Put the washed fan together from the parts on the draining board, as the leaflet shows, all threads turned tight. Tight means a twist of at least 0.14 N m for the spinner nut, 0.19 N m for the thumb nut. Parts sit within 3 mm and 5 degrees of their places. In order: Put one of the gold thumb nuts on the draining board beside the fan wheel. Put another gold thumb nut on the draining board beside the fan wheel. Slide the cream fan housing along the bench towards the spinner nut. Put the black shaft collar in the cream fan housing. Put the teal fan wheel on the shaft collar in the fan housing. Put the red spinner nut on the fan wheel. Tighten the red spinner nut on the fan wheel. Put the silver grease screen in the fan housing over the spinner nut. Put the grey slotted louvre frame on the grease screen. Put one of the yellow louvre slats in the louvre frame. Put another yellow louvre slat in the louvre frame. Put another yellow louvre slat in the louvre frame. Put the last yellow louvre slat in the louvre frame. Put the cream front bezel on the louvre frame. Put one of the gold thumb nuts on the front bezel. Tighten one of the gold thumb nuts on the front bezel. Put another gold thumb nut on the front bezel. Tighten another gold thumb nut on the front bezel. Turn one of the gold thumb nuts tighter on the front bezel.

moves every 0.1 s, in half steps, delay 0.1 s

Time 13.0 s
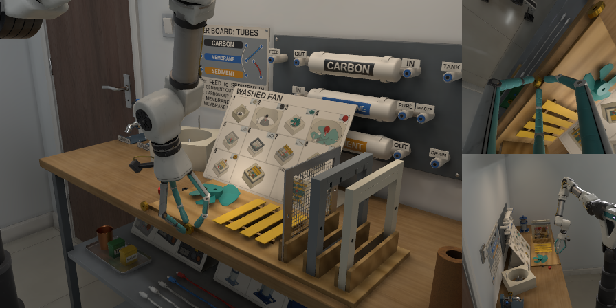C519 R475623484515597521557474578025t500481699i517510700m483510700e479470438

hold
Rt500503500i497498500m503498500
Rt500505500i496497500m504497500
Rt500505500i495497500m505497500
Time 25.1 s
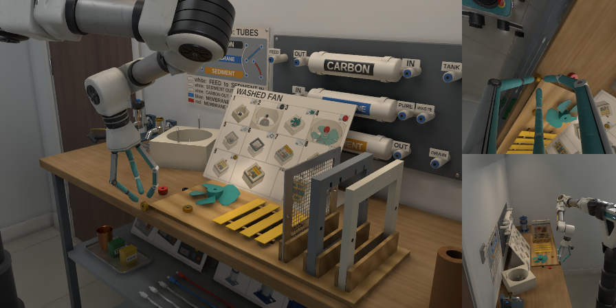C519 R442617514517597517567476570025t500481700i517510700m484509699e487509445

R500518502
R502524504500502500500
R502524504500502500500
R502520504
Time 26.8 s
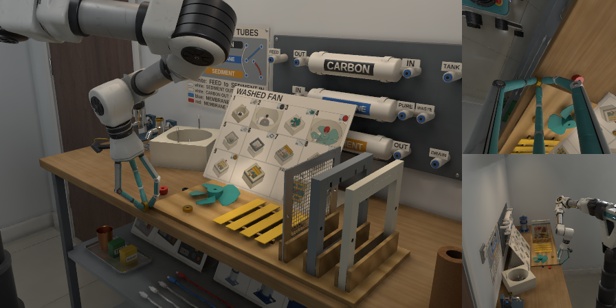C519 R444624515517597517568476569013t500487700i511507700m488507700e487512448

Rt500509497
Rt500508498i493494497
Rt500507498m505495498
Ri494493497
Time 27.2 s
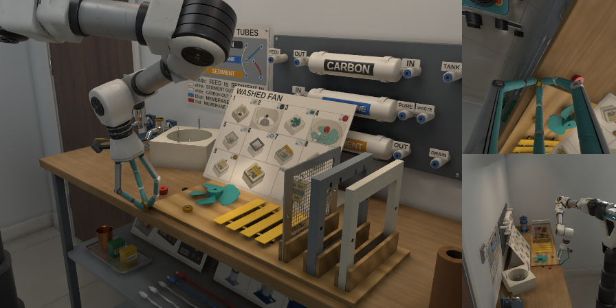C519 R444624515517597517568476569010t500488699i509506699m490506699e487512448

hold
hold
R496488500
R498478500
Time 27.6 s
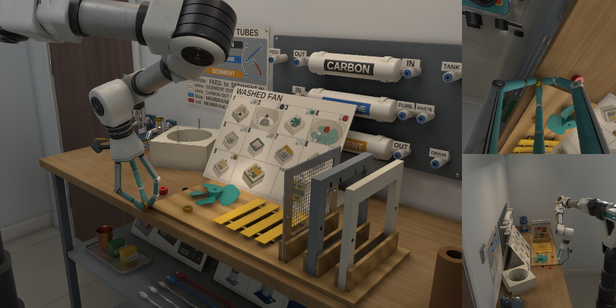C519 R444624515517597517568476569010t500488699i509506699m490506699e487512448

R504470500
R514468501498500502500
R526474504489500509500i496493497m504495498
R537484508482500518500
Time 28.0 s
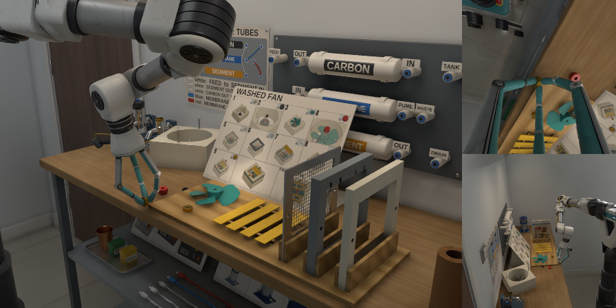C519 R445620515517597517568476569010t500488699i508506699m491506699e487510445

R545492510475500526500
R547498513473500532500
R547498513471500533500
R547500515471500533500i496493498m503495498
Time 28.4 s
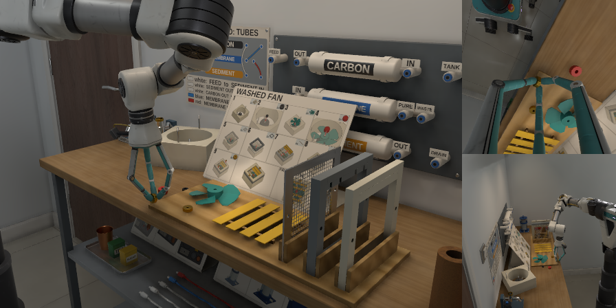C519 R451619516505600504570494571010t500488699i509505698m491506699e486508443

R543502514473500530500e511500535
R535504511477500526500
R522508506
R510510501493500507500t500506498i497495499m501496499
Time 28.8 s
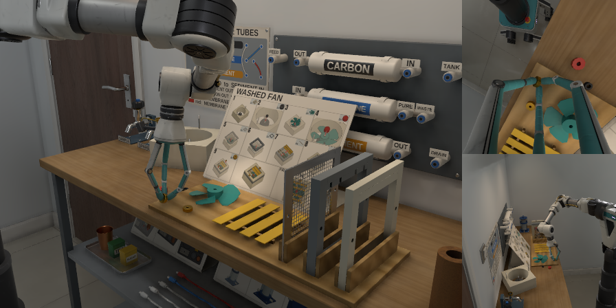C519 R458619517486598488569518570010t500487699i509505699m491506698e488509449

R500508498t500502500i499498500m500499500
Rt500499500i501500500m499500500
Rt500499500i501501500m499501500
Rt500498500i502501500m498501500
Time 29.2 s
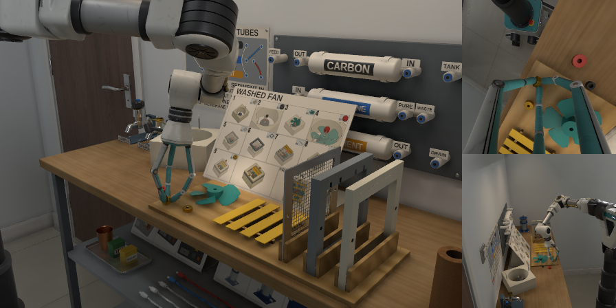C519 R459621517483597485568523569011t500486700i509506699m490506699e488509451

Rt500498500i503501500m498501500
Rt500495500i506503500m495503500
Rt500492500i508504500m492504501
Ri507504500
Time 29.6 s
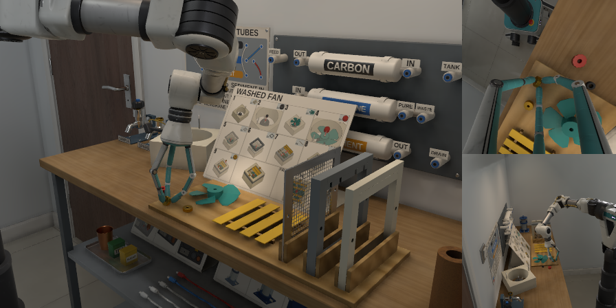C519 R459621517483597485568522569018t500483700i513508699m487508699e488509451

hold
Rm498501500
hold
hold
hold
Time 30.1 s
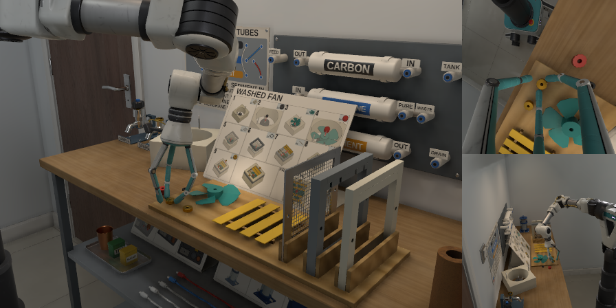C519 R459621517483597485568522569034t500476700i520512699m480512699e488509451

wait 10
R498488500
R498476502
R499454514
R499436532500502498500t500498499i503501500m498501500
R500422566503502494500t500492499i507504500m493504500
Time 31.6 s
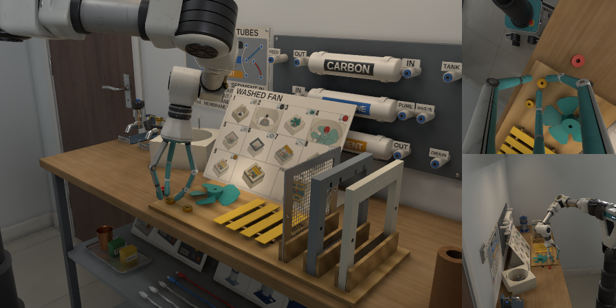C519 R459618518483597485568522569034t500476700i520512699m480512699e488508450

R501414595505502492500t500487500i512507500m488507500
R502412621507504491500t500484500i514508500m486508500
R503412635507504489500t500484500i515509500m485509500e509482597
R502414641509504489500t500484500i515509500m485509500e506474605
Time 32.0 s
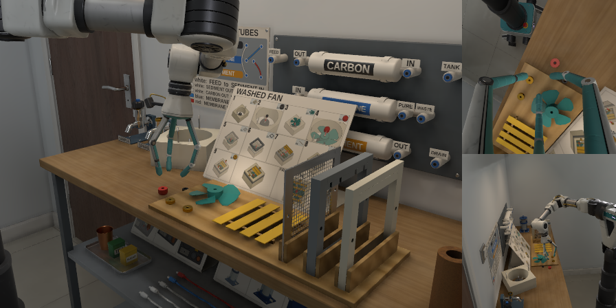C519 R460605532486598488570518569061t500463699i532518699m468518700e489507458

R502418645509506489500t500486500i513507500m487507500
R504424647509506491500
R505430651509506491500i503502500
R505442655509504491500
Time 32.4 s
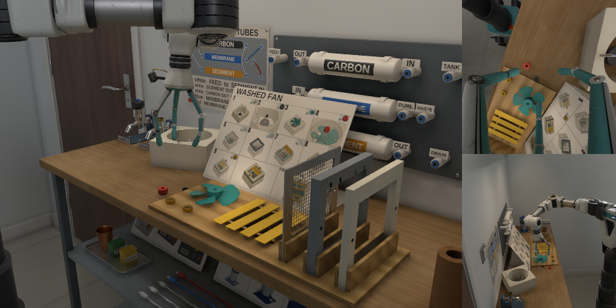C519 R461592556492599493573511567098t500444699i548527699m452528700e490503477

R507454659507504491500
R507468661507504491500e461490631
R504478663507504493500e451492632
R501492657507502493500e441498633
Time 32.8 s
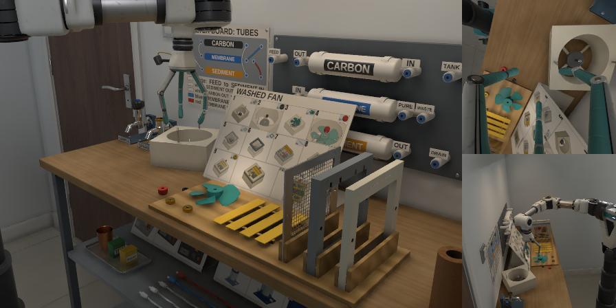C519 R463584580496600496575506566100t500443699i549528699m451528700e485500500

R500504647
R499522616505502494500
R498538582
R500542542
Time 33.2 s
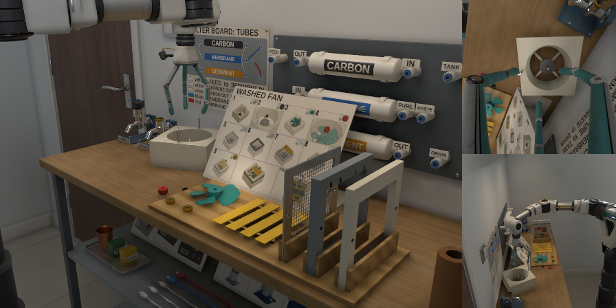C519 R464584609499600498576502565100t500443699i549528699m451528700e474501522

R500536516
R500522502
hold
hold
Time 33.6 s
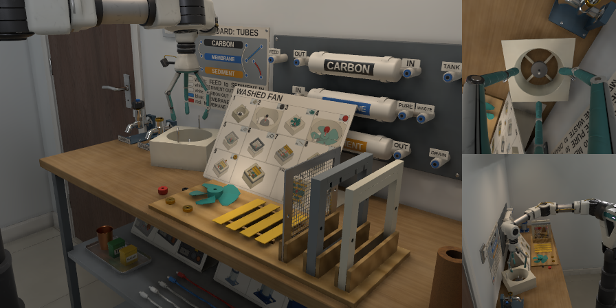C519 R464590614500600499577501564100t500443699i549528699m451528700e471504527

hold
hold
R498512500
R498528500
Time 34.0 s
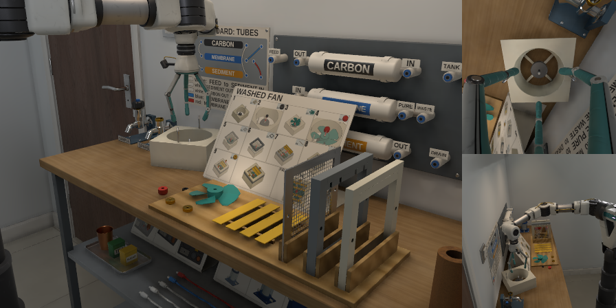C519 R464591614500600499577500564100t500443699i549528699m451528700e471504526

R496550498
R496564498502498500500
R496572498
R498568498
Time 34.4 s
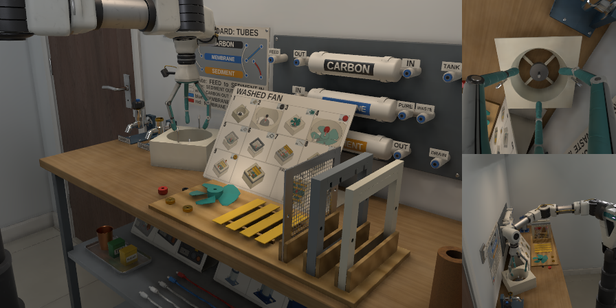C519 R464599614500600500576500565100t500443699i549528699m451528700e470508527

R498560498
R498548498t500498500i503501500m498502500
R496532500t500492500i507504500m493504500
Rt500487500i512507500m489507500
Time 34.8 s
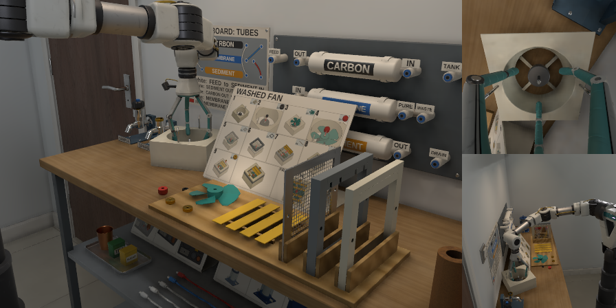C519 R465610614500600500576500565103t500442699i550529699m450529700e469514527

Rt500484500i514508500m486508500
Ri513507500
Rt500492500i515508499m488506499
Rt500491499i516509498m487507498
Rt500490499i518510497m485508497
Rt500489499i520511496m483509497
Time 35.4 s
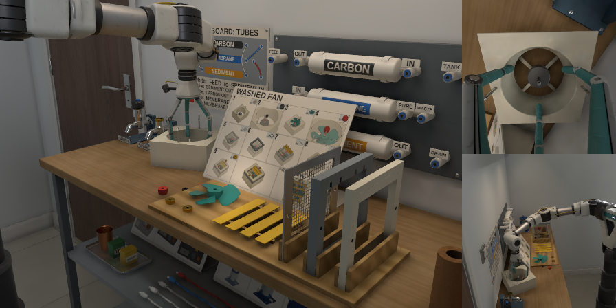C519 R464611614500600501576500565119t500431700i555532701m444533701e469515528

Rt500487498i522512495m481510496
R498500500500500498500t500486498i524513495m480511496
Rt500485497i526514494m478512495
Rt500483497i528515493m476512494
Rt500482497i530516492m475513494
Rt500481497i531517492m473514494
Rt500480497i533518491m471515493
Rt500479496i535520490m469516492
Rt500477495i537521489m468517491
Rt500476495i539522488m466518490
Rt500475495i540523487m465519490
Rt500474494i542524486m463519489
Rt500473494i544525485m462520488
Ri545525484m460521487
Ri545526484m459522486
Ri546526484m457523485
Rt500472494m456523485
Rm456523484
Rm455523484
Rm455524484
hold
hold
hold
hold
hold
Rm454523484
hold
hold
hold
hold
hold
hold
hold
hold
hold
Ri547525484
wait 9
Rm454522484
hold
hold
R494500495500504498500
R491500491500508498500
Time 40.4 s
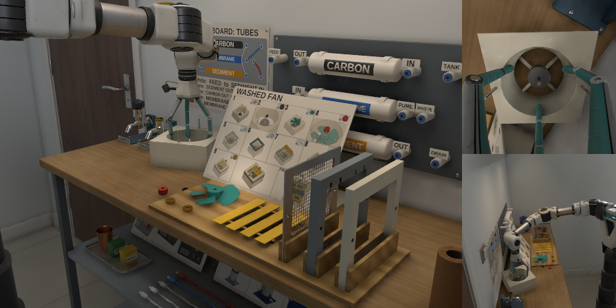C519 R464611614500600500576500565120t500431701i556532702m443533702e469515528

R480500482500518498500i546524484
R469502471500528498500
R457502462500538498500m452518484
R452502457500542498500m452517484
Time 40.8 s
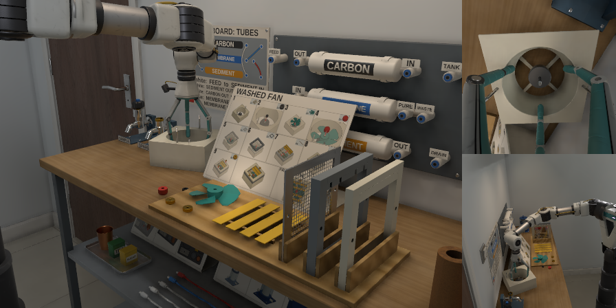C519 R464611612500600500580500560121t500434701i558534702m444538701e470514526

R448502455500544500500t500469493m452516484
R446502455500542500500i546521484m452515484
R446502455500542500500i546520484m452514484
R446504455500542500500m452513484e516492475
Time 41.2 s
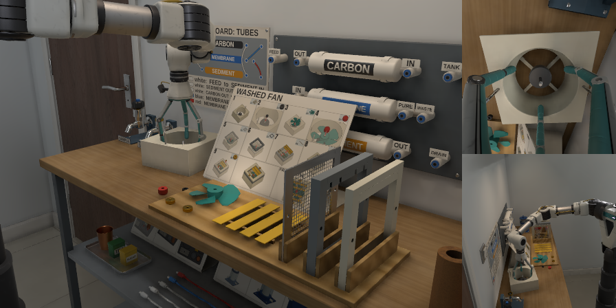C519 R458610606500600500592500540121t500436701i558536702m443538701e474513522

R444504452500544500500i546519484m451513484
R444504452500544500500i545519484m451512484
R445504450500544500500i545518484m451512484
R444504452500542500500m451512484
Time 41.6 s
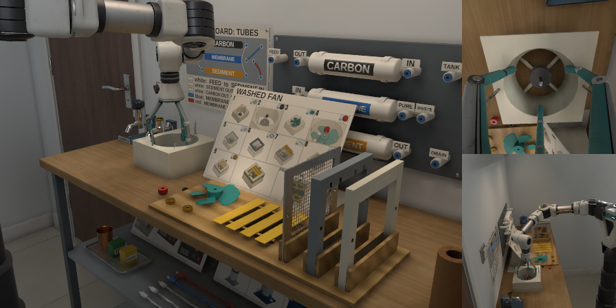C519 R452610600500600501598499518121t500436701i559536701m442537701e476511518

R444506452498542502500m450511484
R446506453500542502500
R452506459500536502500m449512483
R459506466500528500500t500486497i520510494m475504494
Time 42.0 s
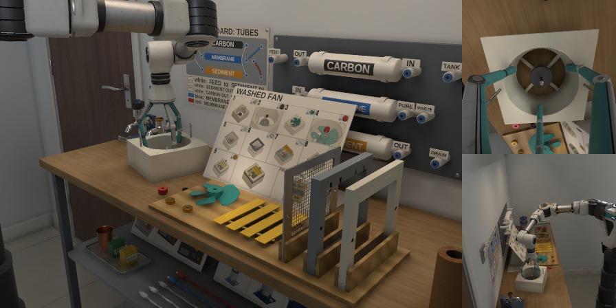C519 R446610594501600500600499495121t500438701i564535700m443535701e478510515

R468506475t500500498i498501498m497499498
Rt500505499i490497500m505495499
Ri488495500m506493499
Ri487494501m504496500
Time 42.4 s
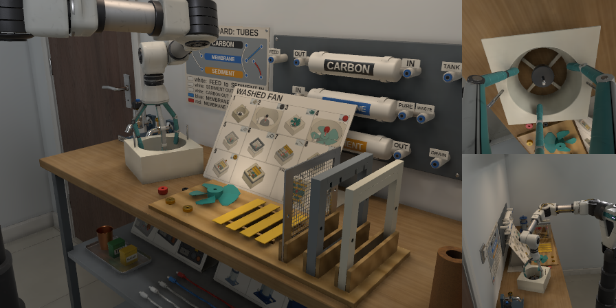C519 R442610590501600500599499484114t500445700i563535699m446532699e478510515

Rt500499499i498499500
Rt500497499i494497500m502499500
R496498498500500500500t500496500
Rt500495500
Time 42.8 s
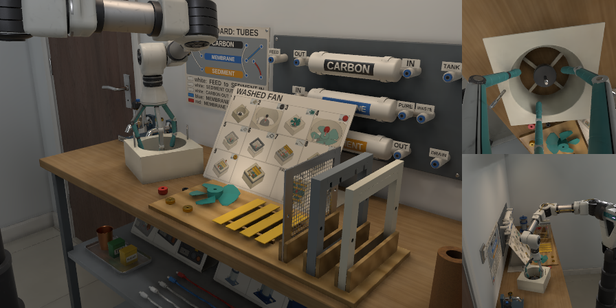C519 R441611589500600500599500483100t500448699i553530699m451528699e479511514

Rt500494500
hold
R494496497t500494500
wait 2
R494482499t500505500i495497500m505497500
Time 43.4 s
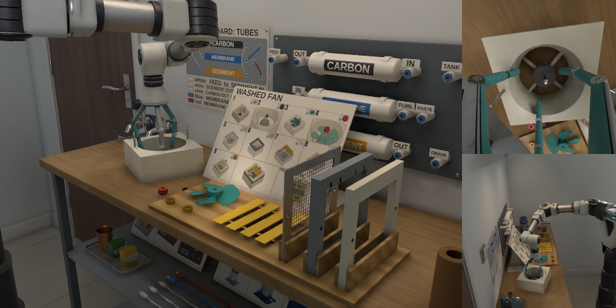C519 R441611589500600500599500483097t500446699i548528699m452527699e479511513

R494468499t500512500i490494500m510494500
R498440504t500512500i489494500m511494500
R504422502t500512500i490494500m511494500
R508410497500502500500t500512500i490494500m510494500
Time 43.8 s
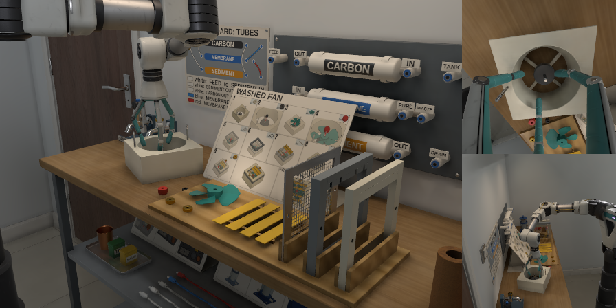C519 R441605590500600500599500483074t500458699i538522699m462521699e479509513

R516414483500508500500t500512500i490494500m510494500
R529436455500520502500t500512500i490494500m510495500
R542464422500530502500t500512500i490494500m510495500
R555496389500542502500t500505500i490495500m509495500
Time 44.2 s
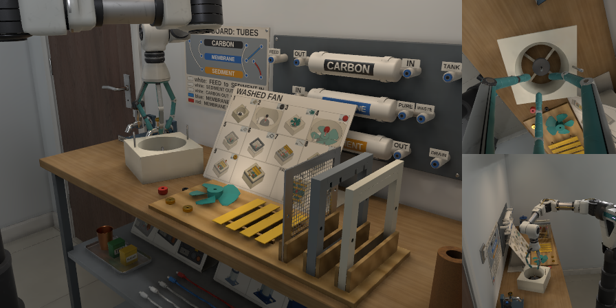C519 R445592586500600501597500477043t500474699i526515699m475514699e482503508

R563520369500550502500t500504500i496498500m503498500
R563544363500554500500t500501500e532510358
R561560367500552500500t500515495i484491494m516491494e521514365
R554574381498546498500t500501500i498499500m501499500e514514381
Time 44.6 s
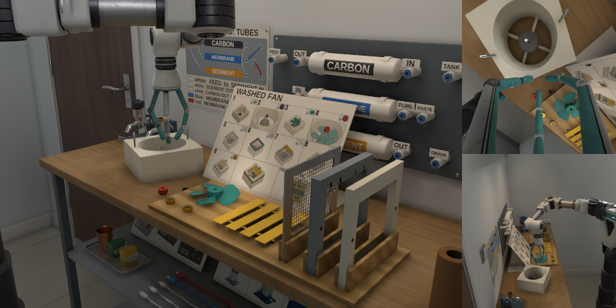C519 R455597565499600502587501450030t500480699i519511699m481511699e488504487

R548584396496538500500t500506499i492495498m508495498
R536582423496528500500t500492503i508504503m493504503
R523574448498518500500
R511556471
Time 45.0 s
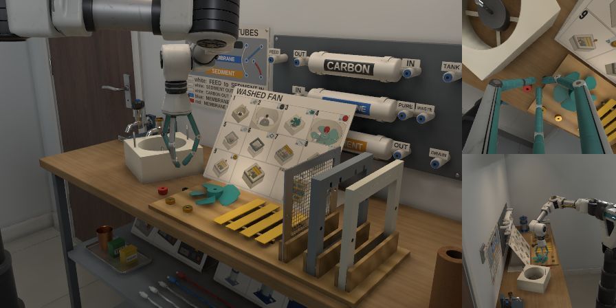C519 R464610548500600500574501433020t500483699i514508698m486508698e490507470

R503538486
hold
hold
R496500500
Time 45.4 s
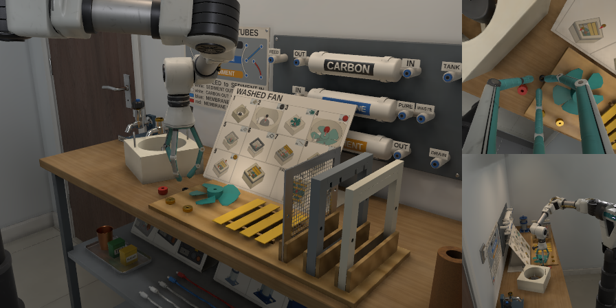C519 R465617546500600500573500431027t500480700i518510699m483510699e490509468

hold
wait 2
R498504500
R500514500
R502526500
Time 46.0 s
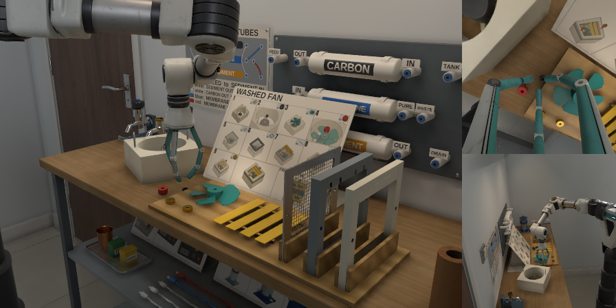C519 R465618546500600500573500431027t500480700i518510699m483510699e490509468

R502532500
R500532498
R500528498498500498500
R500522498
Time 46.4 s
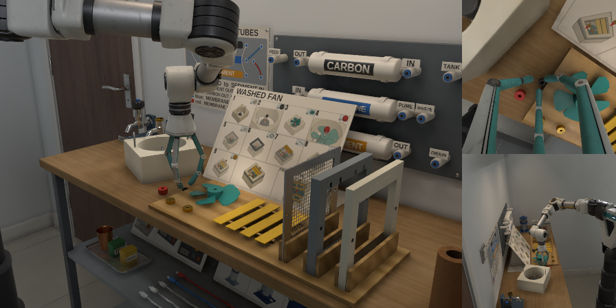C519 R466623546500600500573500431027t500480700i518510699m483510699e490511470

R498516500
hold
hold
hold
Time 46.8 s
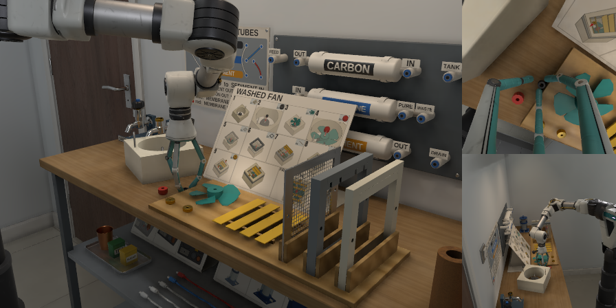C519 R466626546500600499573499431027t500480700i518510699m483510699e490512472

Rt500503499i498499500m502499500
Rt500506499i496498500m503498500
Rt500505500m503498500
Rt500504500i496498500m503498500
Rt500504500i496498500m503498500
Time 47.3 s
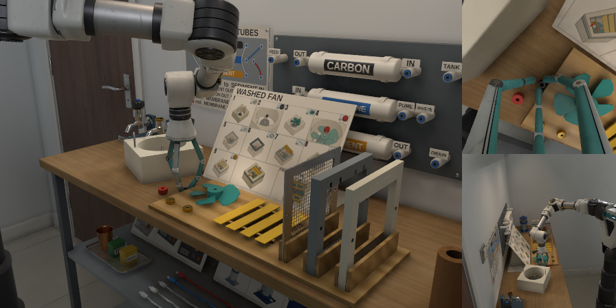C519 R466626546500600499573499431019t500485699i514508699m486508699e490512472

Rt500504500i496498500m504498500
Rt500504500i500501500m500501500
Rt500504501
Rt500504501
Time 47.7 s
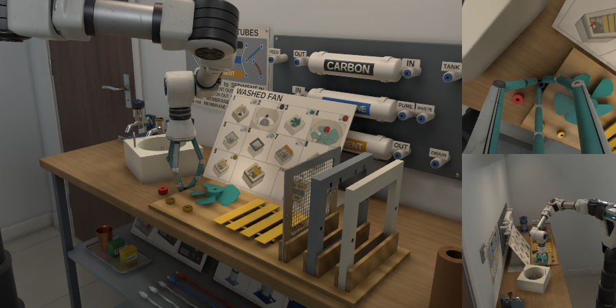C519 R466626546500600499573499431015t500490699i514507700m486507700e490512472

Rt500505500
Rt500502499i498499499m501499499
Rt500504498i493496498m507496498
Rt500508497i488493496m512493496
